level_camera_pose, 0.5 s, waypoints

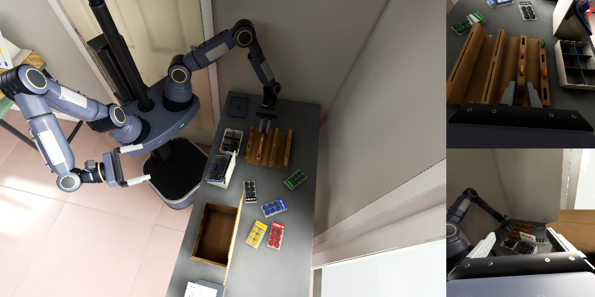R -308 738 376, 92 16 35, 34 12 -93, 110. L 178 1087 730, -16 74 -65, -97 0 24, 24. Base. Camera 1131, -3 87 50, 100 4 0
R423684344592516535534512407110 L545772433484574435403500524024 B500500500

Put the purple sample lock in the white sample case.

L545772433484574435403500523007
